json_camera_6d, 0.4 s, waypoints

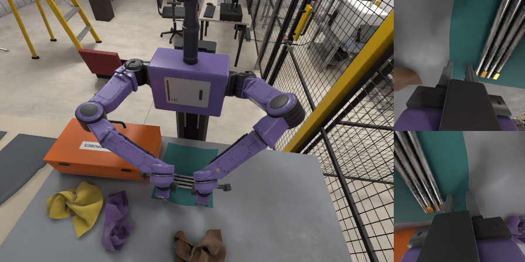R -128 274 781, -5 62 79, -15 77 -62, 32. L 21 294 774, -4 62 78, 15 -77 62, 32. Base. Camera 1657, 4 -62 -78
{"right": {"position": [-0.128, 0.274, 0.781], "rotation": [0.987, 0.147, -0.059, -0.152, 0.773, -0.616], "gripper": 0.032}, "left": {"position": [0.021, 0.294, 0.774], "rotation": [-0.988, -0.144, 0.059, 0.150, -0.770, 0.620], "gripper": 0.032}, "base": [0.000, 0.000, 0.000]}

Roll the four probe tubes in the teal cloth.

{"right": {"position": [-0.128, 0.278, 0.787], "rotation": [0.988, 0.145, -0.060, -0.151, 0.772, -0.618], "gripper": 0.032}, "left": {"position": [0.021, 0.298, 0.778], "rotation": [-0.988, -0.144, 0.059, 0.149, -0.768, 0.622], "gripper": 0.032}, "base": [0.000, 0.000, 0.000]}
